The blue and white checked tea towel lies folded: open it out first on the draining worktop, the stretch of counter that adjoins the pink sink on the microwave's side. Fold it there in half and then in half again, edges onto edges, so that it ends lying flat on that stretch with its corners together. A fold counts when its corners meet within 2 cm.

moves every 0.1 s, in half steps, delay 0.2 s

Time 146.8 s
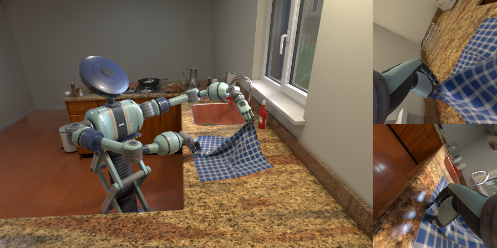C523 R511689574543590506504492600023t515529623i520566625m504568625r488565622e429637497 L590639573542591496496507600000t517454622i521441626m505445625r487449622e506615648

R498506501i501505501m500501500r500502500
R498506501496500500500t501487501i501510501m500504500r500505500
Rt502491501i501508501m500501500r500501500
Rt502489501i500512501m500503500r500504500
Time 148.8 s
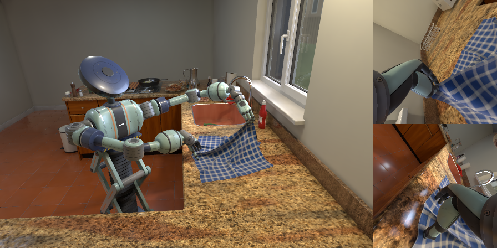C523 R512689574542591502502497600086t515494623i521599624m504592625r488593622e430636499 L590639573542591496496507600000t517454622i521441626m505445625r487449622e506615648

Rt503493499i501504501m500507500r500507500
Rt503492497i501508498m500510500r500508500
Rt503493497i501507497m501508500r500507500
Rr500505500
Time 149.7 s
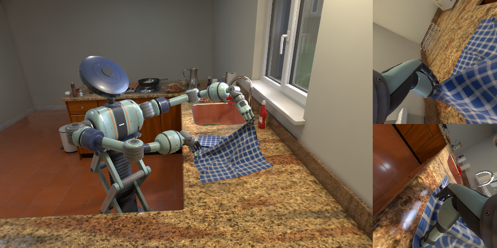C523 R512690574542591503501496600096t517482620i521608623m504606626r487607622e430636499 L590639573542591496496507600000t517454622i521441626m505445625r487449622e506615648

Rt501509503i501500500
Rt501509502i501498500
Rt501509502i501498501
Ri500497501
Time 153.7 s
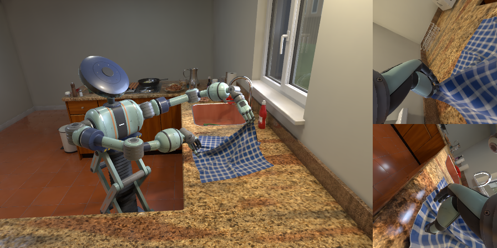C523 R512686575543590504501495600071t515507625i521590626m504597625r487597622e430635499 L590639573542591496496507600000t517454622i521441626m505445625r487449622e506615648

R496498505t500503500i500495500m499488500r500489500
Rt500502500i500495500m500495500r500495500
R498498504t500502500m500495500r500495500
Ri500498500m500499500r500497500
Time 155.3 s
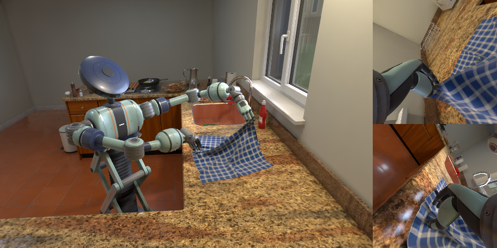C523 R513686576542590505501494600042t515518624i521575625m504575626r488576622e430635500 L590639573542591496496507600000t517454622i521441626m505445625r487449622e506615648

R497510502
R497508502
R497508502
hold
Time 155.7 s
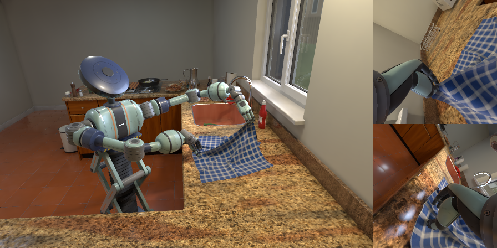C523 R513689576542590505501494600042t515518624i521575625m504575626r488576622e430637501 L590639573542591496496507600000t517454622i521441626m505445625r487449622e506615648

hold
hold
R498500501t502501501
R497494499i501501500
R498492497
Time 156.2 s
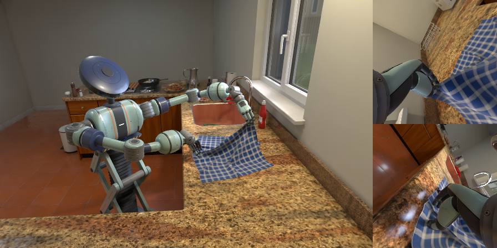C523 R513689576542590505501494600042t514518624i520575625m504575626r488576622e430637501 L590639573542591496496507600000t517454622i521441626m505445625r487449622e506615648

R497492495
R495496496
R495500496t500500499
R496506498
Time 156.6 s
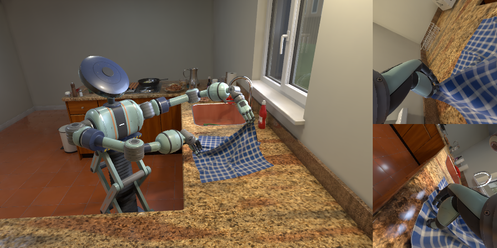C523 R513688575542590505501494600042t516519625i521576625m504575626r488576622e430637500 L590639573542591496496507600000t517454622i521441626m505445625r487449622e506615648

R497510502
R497508502t500499500
hold
hold
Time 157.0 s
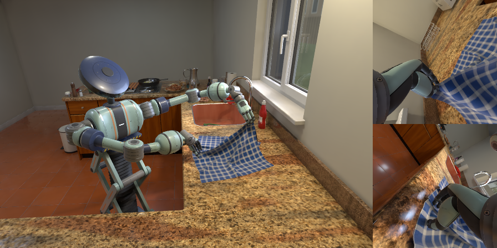C523 R513689575542590505501494600042t515519624i521576625m504575626r488576622e430637499 L590639573542591496496507600000t517454622i521441626m505445625r487449622e506614648

R498506501503500501500t501501500i500499500m500498499r500498500
Rt501504500i500496500m500496499r500495500
hold
R498506501503500501500i500495500m500495500r500495500
Ri500495500r500496500
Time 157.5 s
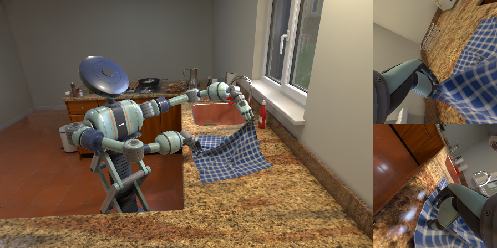C523 R513689575542590506501493600040t514519624i521574625m504573625r488575622e430638499 L590639573542591496496507600000t517454622i521441626m505445625r487449622e506615648

Rt501504500m500496500r500495500
R499506503504500500500i500495500m500496500
Rt501505500
hold
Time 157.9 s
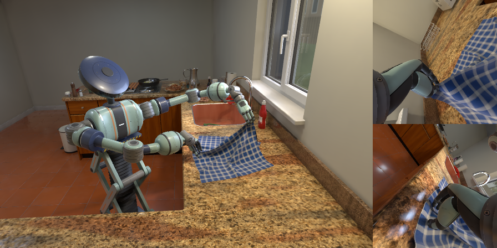C523 R513689575542590506501492600035t514520624i521569625m504569625r488569622e430638499 L590639573542591496496507600000t517454622i521441626m505445625r487449622e506615648

Rt502504500
Rt502505500
hold
Rt502505500i500498500m500498500r500498500
Rt503505500i500495500m500496500r500494500
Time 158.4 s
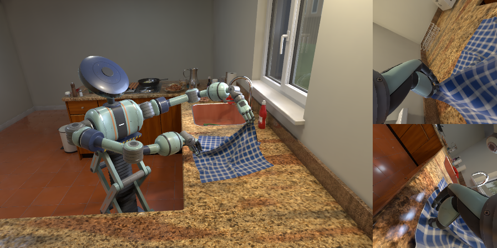C523 R513689575542590508501490600028t513523624i521566625m504565625r488567622e429639499 L590639573542591496496507600000t517454622i521441626m505445625r487449622e506615648

Rt503506500m500496500
R498504501i500494500m500496500r500494500
Rt502505500i500494499m500496500r500494500
Rt501504500i500493499m500496500r500494500
R499504498t501504500i500492499m500495500r500494499
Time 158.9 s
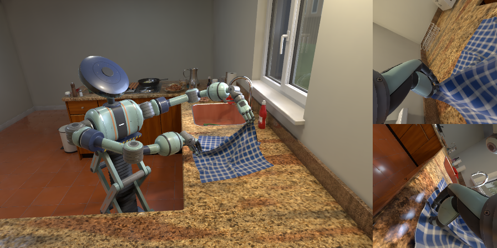C523 R513689575542590509501490599020t514528624i521563626m504561625r488561622e429639499 L590639573542591496496507600000t517454622i521441626m505445625r487449622e506615648

Rt501504500m500495500r500494499
Rt501505500i500494499m500495500r500494500
Rt500504500i500493499m500495500
Rt500504500i500493499m500495500r500495500
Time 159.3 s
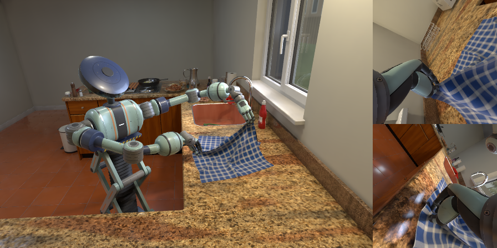C523 R513689575542590509501490599011t514532624i521559626m504557625r488554622e429639499 L590639573542591496496507600000t517454622i521441626m505445625r487449622e506615648

R498504497t500505500i500493499m500495500
Rt500505500i500492499m500495500
Rt500506500i500492499
Rt500507500i500491498
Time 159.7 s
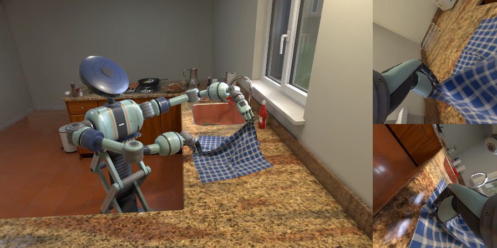C523 R513689575542590509501489599002t515536624i521556626m504551626r487547622e429639499 L590639573542591496496507600000t517454622i521441626m505445625r487449622e506615648

Rt501505498i500494498
Rt502517494i499489496m501493496
Rt503529488i498482492m501489494
R499504498t505537482i498476489m502487493
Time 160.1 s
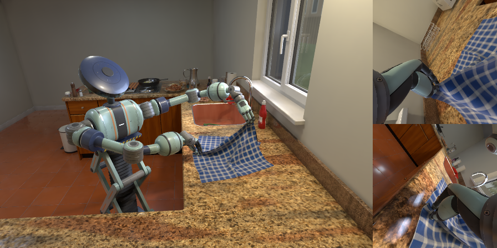C523 R513689575542590509501490599001t514536626i521553626m503551627r488547621e429639499 L590639573542591496496507600000t517454622i521441626m505445625r487449622e506615648

Rt505537482
hold
hold
Ri498477489
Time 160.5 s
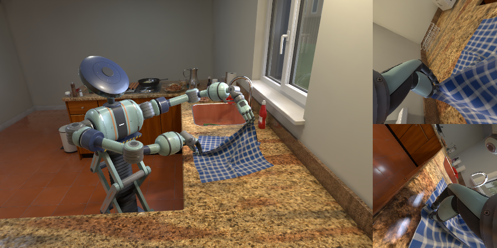C523 R513689575542590509501490599000t514537625i522552626m501550627r488547621e429639499 L590639573542591496496507600000t517454622i521441626m505445625r487449622e506615648

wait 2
R495486499
R490468499
R484454500499498498500t505534484i497479490m504488493
R478452501497498499500t503526490i498484493m503490495
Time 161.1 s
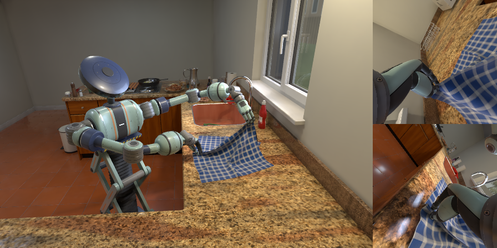C523 R513688575542590509501490599000t514537625i521552626m501550627r488547621e429638498 L590639573542591496496507600000t517454622i521441626m505445625r487449622e506615648

R477454499497498499500t503520493i498487495m503492496
R481462499498498501500
R488478500i498487495
R494492501
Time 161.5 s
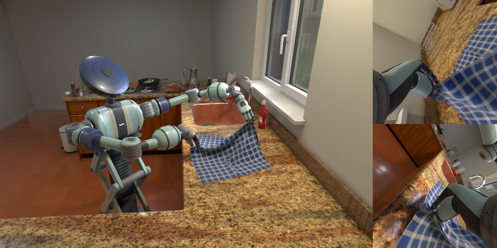C523 R509677574542590508500491600000t514536625i522552626m502550627r488547621e428631495 L590639573542591496496507600000t517454622i521441626m505445625r487449622e506615648

hold
Rt502521493
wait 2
R488468507 L495482507
R478438515499500498500 L493466516
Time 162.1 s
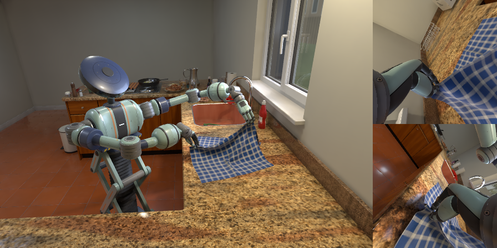C523 R508676574542590508499491600000t515536626i522551626m503550627r488547621e428630494 L590639573542591496496507600000t517454622i521441626m505445625r487449622e506615648

R470418520497500499500 L490454522
R465410520 L489450525
R466404522e493442499 L491450524
R469404522e491432505 L490450522500502500500
